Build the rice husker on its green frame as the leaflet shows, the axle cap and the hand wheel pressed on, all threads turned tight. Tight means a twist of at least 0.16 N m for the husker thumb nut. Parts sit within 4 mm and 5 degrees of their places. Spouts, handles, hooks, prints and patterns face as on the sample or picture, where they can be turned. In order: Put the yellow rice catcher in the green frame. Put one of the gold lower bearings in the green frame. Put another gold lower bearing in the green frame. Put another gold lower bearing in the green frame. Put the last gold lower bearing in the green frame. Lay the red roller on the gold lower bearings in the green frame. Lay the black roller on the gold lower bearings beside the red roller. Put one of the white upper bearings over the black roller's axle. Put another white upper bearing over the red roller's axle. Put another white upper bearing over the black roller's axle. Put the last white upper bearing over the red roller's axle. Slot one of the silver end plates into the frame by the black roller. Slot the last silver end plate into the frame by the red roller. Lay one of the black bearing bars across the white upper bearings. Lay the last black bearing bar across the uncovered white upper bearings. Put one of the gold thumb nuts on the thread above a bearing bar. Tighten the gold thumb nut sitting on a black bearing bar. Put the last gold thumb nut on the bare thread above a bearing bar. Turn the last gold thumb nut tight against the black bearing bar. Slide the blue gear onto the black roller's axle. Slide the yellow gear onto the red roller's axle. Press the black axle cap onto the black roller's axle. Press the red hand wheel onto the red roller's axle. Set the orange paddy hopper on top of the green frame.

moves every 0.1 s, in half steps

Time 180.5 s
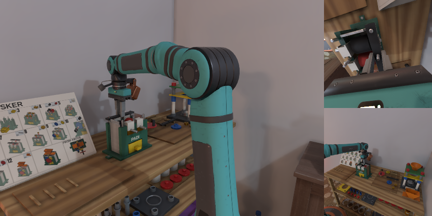C515 R452575503499600501424499565022

hold
R500498497500500500510
R500498497500500500509
hold
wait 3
R502480499
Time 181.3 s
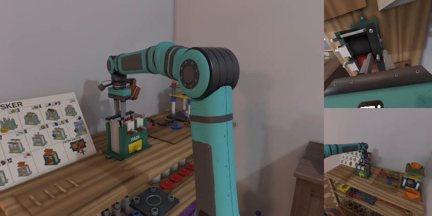C515 R451576503500600500424499565031

R502460499
R503438500
R508432506
R522450526
R540478547500498500512
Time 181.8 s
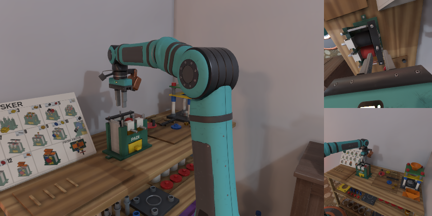C515 R454564506499600501424499565031

R558506571
R570520588
R576528596
R580532598
R578534596502498499500
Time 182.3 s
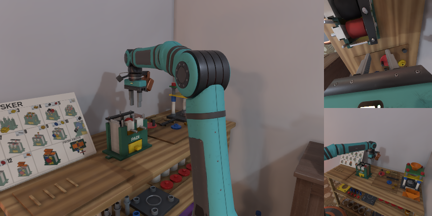C515 R469569526499600500423499564043

R578536596
R577540595
R575542594502498499500
R574546592
R573548592
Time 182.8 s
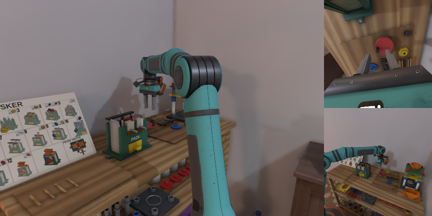C515 R486579547500600500422499563043

R575548591
R573552590500498500500
R572554589
R570558587
R569556586
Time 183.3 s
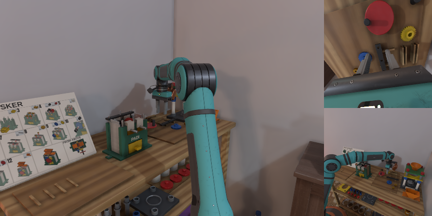C515 R502592568499600500422500562043

R564556580
R551546564502498499500
R538534544
R520514522
hold
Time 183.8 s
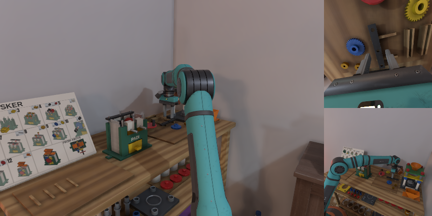C515 R511601580500600500421500562043

hold
hold
hold
R499516498
R499532498
R499544498
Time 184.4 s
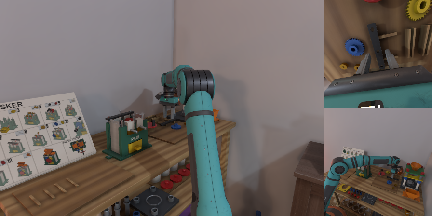C515 R511603580500600500421500562043

R500540497
R499524496
hold
hold
R500496497500500500460
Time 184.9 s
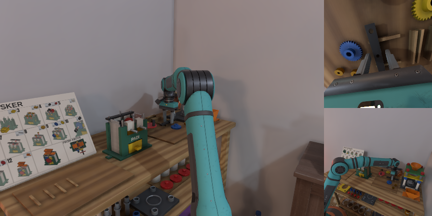C515 R511609580500600500421500562043

R502496499500500500460
R502498499500500500460
R500498497500500500478
hold
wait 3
R499480496
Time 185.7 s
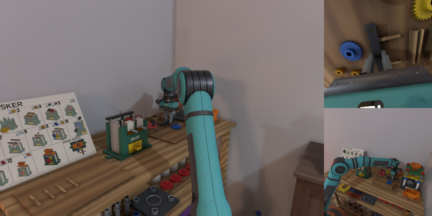C515 R511609580500600500421500562022

R497460492
R487434474
R477418454
R464408432
R458406421500502500500
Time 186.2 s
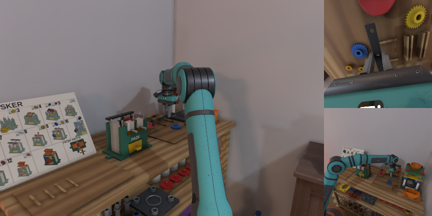C515 R508596573500600500421500562022

R455410410
R454414406
R453420399
R452424398500502500500
R452432395
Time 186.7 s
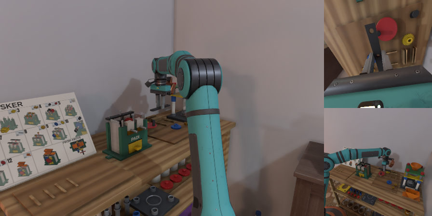C515 R498578553500600500422500563022

R452436392
R452444387
R451450383498502501500
R450458381
R449464381
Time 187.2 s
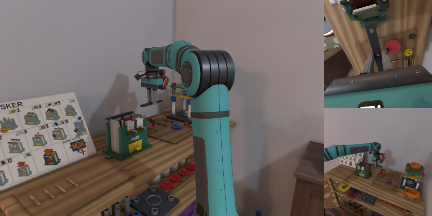C515 R487567528500600500423500564022

R448470380
R446476378500502500500
R446484378
R447490380
R451498389
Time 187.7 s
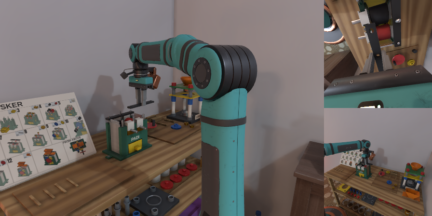C515 R475562502500600501424500564022

R457504403498502501500
R470518434
R483526462
R495522485
R499510496
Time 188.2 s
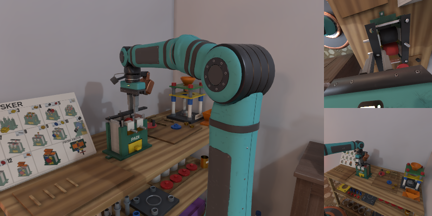C515 R468566488500600500424500565022

hold
hold
R502504499
R502510499
R502512499
R500510497
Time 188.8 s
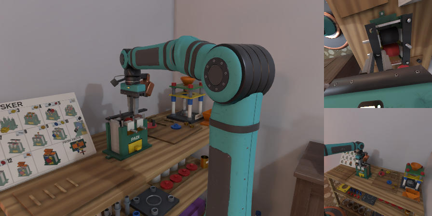C515 R469568488500600500424500565022

hold
hold
hold
R500506500
R500512500
R502516499
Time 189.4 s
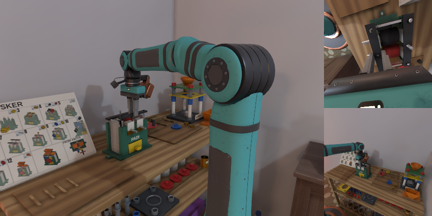C515 R468571488500600500424500565022

R500512497
hold
R500500497
hold
hold
R502506499
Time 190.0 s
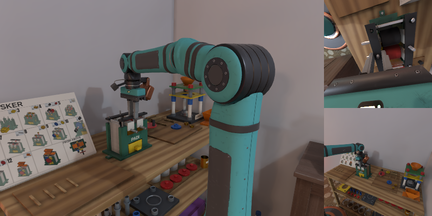C515 R468572488500600500424500565022

R502512499502500499500
R502516499
R500512497
hold
R500502497
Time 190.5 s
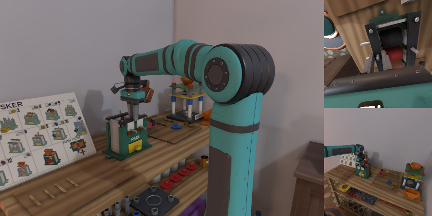C515 R468576488500600500424500565022

hold
hold
R502498499500500500510
R502498499500500500509
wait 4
R500480497
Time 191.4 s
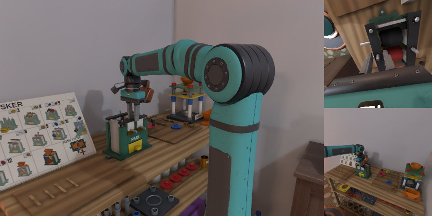C515 R468576488500600500424500565031

R502460499
R503438500
R507432505500498500500
R516446515500488500500
R528470526500478500516
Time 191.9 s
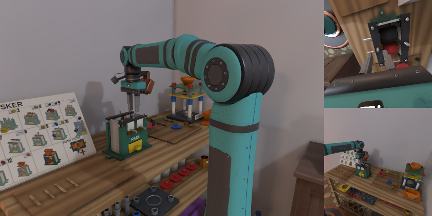C515 R469564489500600500423500564031

R543494542500466500500
R557506555500460500500
R567516566500456500500
R571522570500456500500
R572526573500456500500
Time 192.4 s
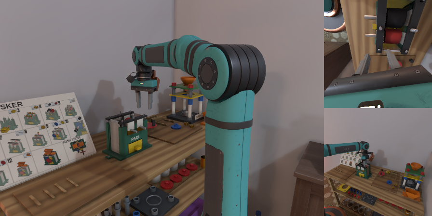C515 R481566502500600500408500538047

R574530575502454499500
R579534577502454499500
R580538578502454499500
R583540578502456500500
R583544579500456500500
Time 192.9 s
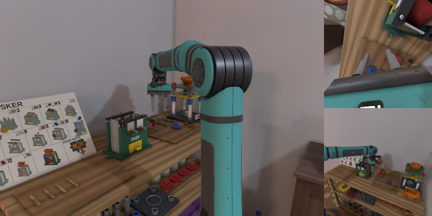C515 R499574520499600500400499504047

R585546581500456500500
R584548582500454498500
R585548582502454498500
R586550581502454498500
R587550581502456500500
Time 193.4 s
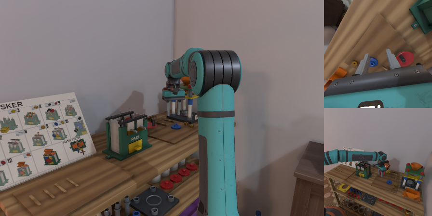C515 R517585538500600500405500470047

R586550580500456500500
R585546579501456498500
R584546575501454498500
R582542574501456498500
R577540568500458500500
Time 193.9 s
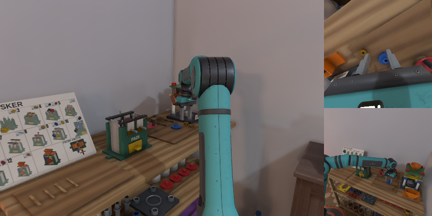C515 R536597556500600499421500439047

R561530555500466500500
R544522538503476500500
R523508520503486500500
hold
hold
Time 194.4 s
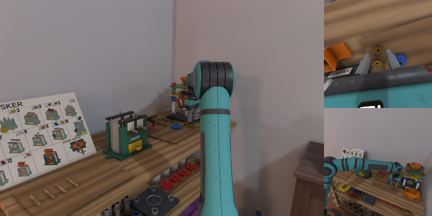C515 R546602565500600500433500426047

R500498497
hold
R500500497
R500508497500496500500
R499522496500492500500
R499532496500490500500
R499538496500490500500
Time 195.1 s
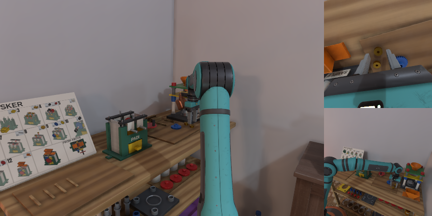C515 R546605565500600500436500423047

R499536496
R500530497
R500518497
hold
hold
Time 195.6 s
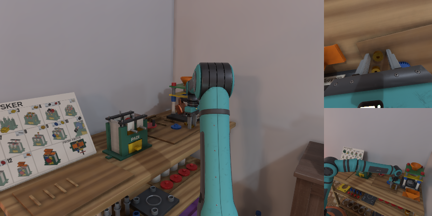C515 R546612565500600500438500422047

R499496498500500500460
R499496498500500500460
R499496498500500500460
R500496497
hold
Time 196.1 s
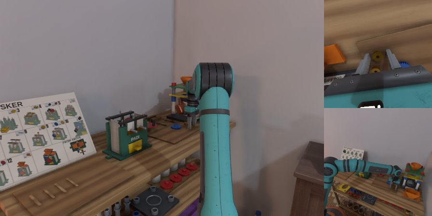C515 R545612565500600500438500422043

hold
R500496497500500500468
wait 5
R498480497
R493464491
R473450475502490499500
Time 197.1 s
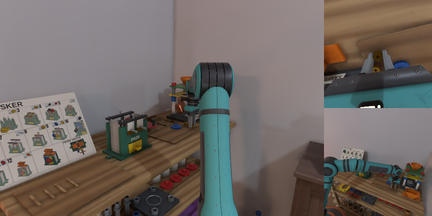C515 R545609564500600499438499422026

R452450456502480499500
R429446441500470500500
R417440432500466500500
R411432431498462501500
R411428433500460500500
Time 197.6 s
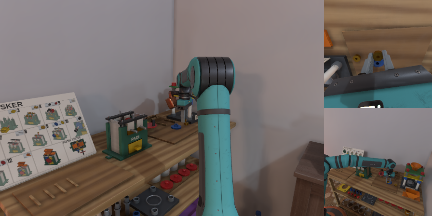C515 R530597553501600500456500410026

R411424437499460503500
R412424439501460502500
R410426440499460503500
R407428443500460500500
R404432442498462500500
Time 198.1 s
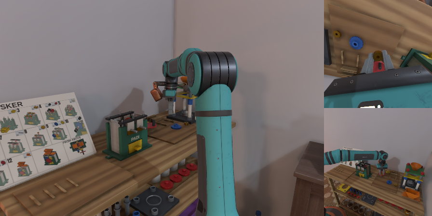C515 R511582539500600500486500401026

R402434439500464500500
R400440436500466502500
R398446435500466502500
R397454436500468502500
R395460436498470500500
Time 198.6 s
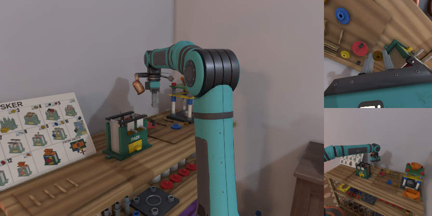C515 R488569526500600500513500401026

R394466434498472500500
R392470431500472500500
R393476429500474502500
R395480429499476502500
R399488433499480502500
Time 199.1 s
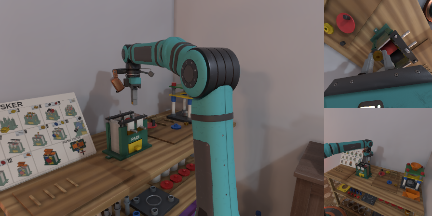C515 R465563511500600500533500406026

R410496441499482502500
R437508458
R464518476499494502500
R487518490
hold
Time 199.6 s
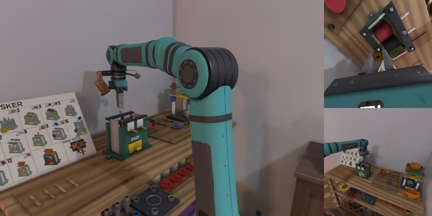C515 R451566503500600500541500409026

hold
hold
R501506498
R501514498
R502516496
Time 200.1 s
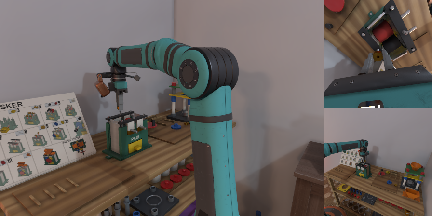C515 R451568503500600500541500409026

R501512498
hold
R501502498
hold
hold
hold
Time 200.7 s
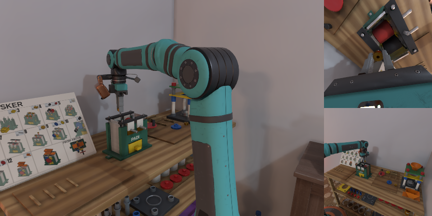C515 R451569503500600500541500409026

R501504498
R501510498
R501514498
R501512498
hold
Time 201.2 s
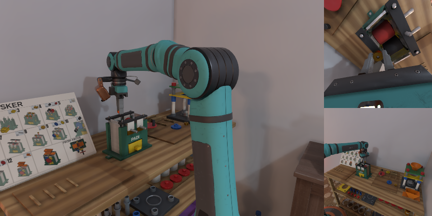C515 R451572503500600500541500409026

hold
R501500498501522498500
R501500498501546498500
R501500498500582500500
R501500498500606500500
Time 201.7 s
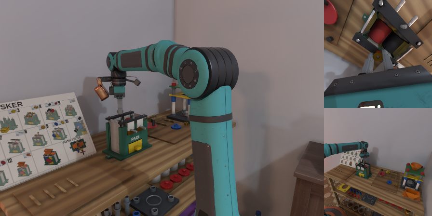C515 R452572503500600500511500401025

R500500498500624500500
R500500498500628500500
R502498498500628500500
R501498497500628500500
R501498497502628499500
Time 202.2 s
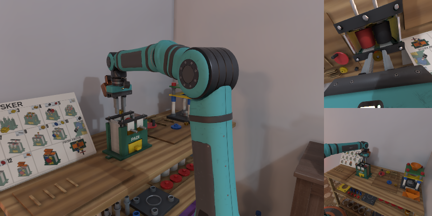C515 R451572503500600500424500435025

R501498499501628499500
R501498498500628500500
R501498498500628500500
R500498498500628498500
R502498498500628498500
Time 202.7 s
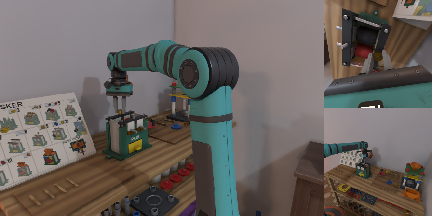C515 R451572503500600500404500528025

R502498498500628500500
R501498497500628500500
R502498499499628498500
R501498499499628499500
R501498498500628500500
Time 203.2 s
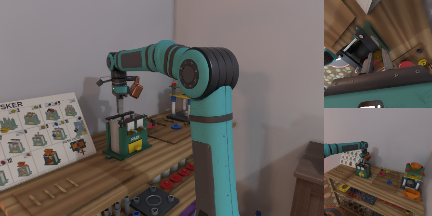C515 R451572503500600500470500595025

R501498498500626500500
R500498498500626500500
R502496498500624500500
R502496498500606500500
R501496497500582500500
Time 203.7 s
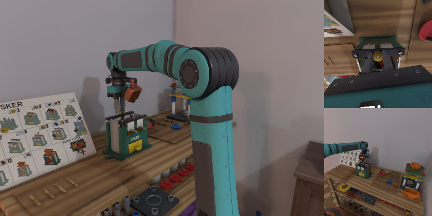C515 R451572503500600500557500582025

R501496497500548500500
hold
hold
hold
R502496496500500500510
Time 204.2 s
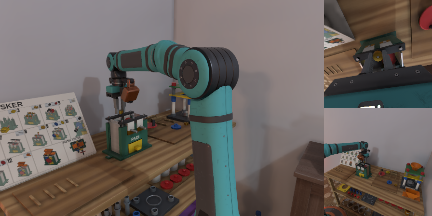C515 R451572503500600500568500573027

R502496496500500500509
hold
hold
R500498500500496500500
R501498499500476500500
R501498499500452500500
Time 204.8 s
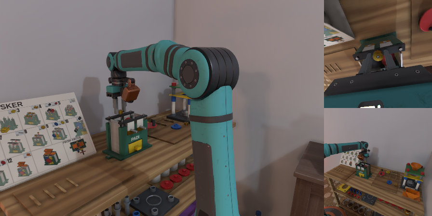C515 R452572503500600500563500578034

R500498497500416500500
R500498497500390500500
R499498498500372500500
R501498497500368500500
R500498498500366500500
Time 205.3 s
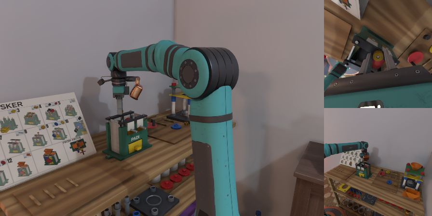C515 R451572503500600500481500598034

R502498498500366500500
R501498498500366500500
R501496498500366500500
R500496497502366501500
R500496497501366502500
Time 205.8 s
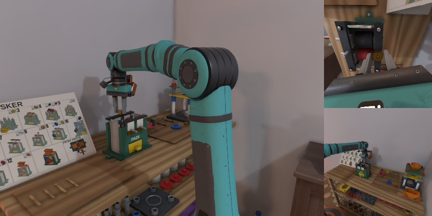C515 R451572503500600500406500534034

R501498497501366502500
R501498498500366500500
R502498498500366500500
R500498498500368500500
R501498498500368500500
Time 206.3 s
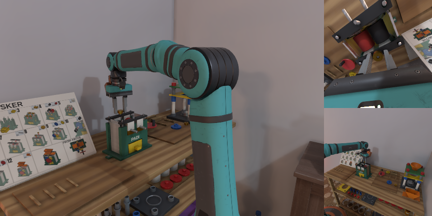C515 R451572503500600500422500437034

R501498498500366500500
R501498499500366500500
R501496497498366501500
R501496497498366501500
R500496498500366500500
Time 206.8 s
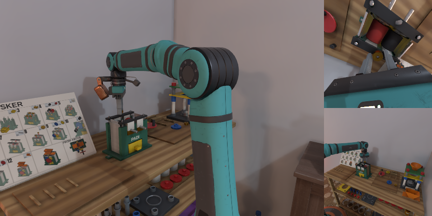C515 R452572503500600500514500401034

R500498498500366502500
R500498498500368502500
R501498498500368500500
R501498498500366500500
R500498497500366500500
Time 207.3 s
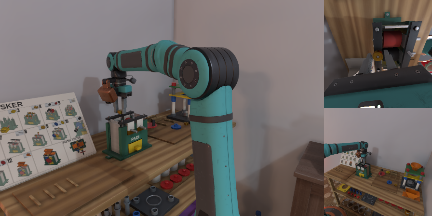C515 R451572503500600500592500461034

R501498497500370500500
R501498497500390500500
R502496498500414500500
R500496498500450500500
hold
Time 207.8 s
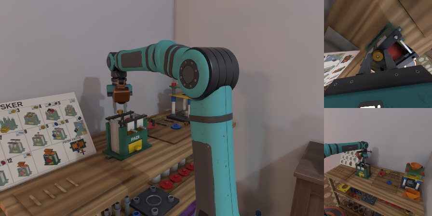C515 R451572503500600500596500528034

R501498498
R501498498501500498466
hold
hold
hold
R501498498500504500500
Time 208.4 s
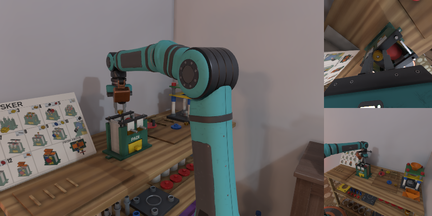C515 R451572503500600500596500529027

R501498498500524500500
R501498498500550500500
R501498498500584500500
R500498498500610500500
R500498498500626500500
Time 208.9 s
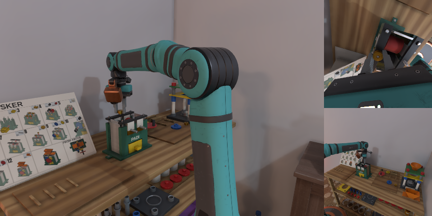C515 R451572503500600500597500476027

R502498498500632500500
R501498497500634500500
R502498499500634500500
R501498499501634499500
R501498498501634498500
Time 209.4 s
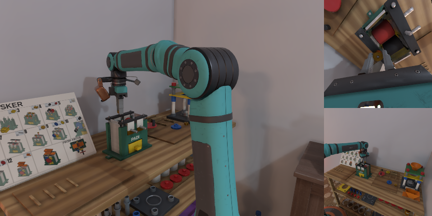C515 R451572503500600500530500405027

R501498498500634500500
R500498498500634500500
R502498498500634500500
R502498498500634500500
R501498497500634500500
